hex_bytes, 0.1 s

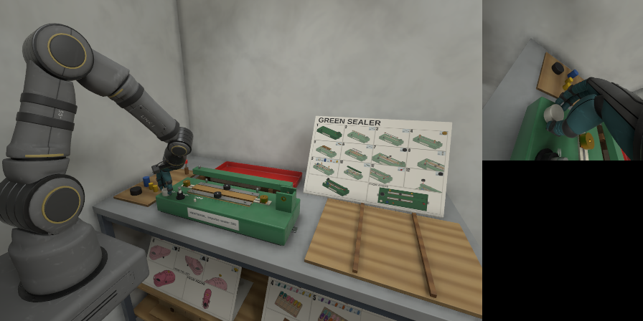R -257 358 722, -3 100 4, -67 -5 74, 29, tips 13 19 105, 20 60 106, 5 60 106. Base. Camera 437, -1 34 94, 100 3 0

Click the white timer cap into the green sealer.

8008067A5800800800A5B8008008007FE7FB7F3800800800800800800
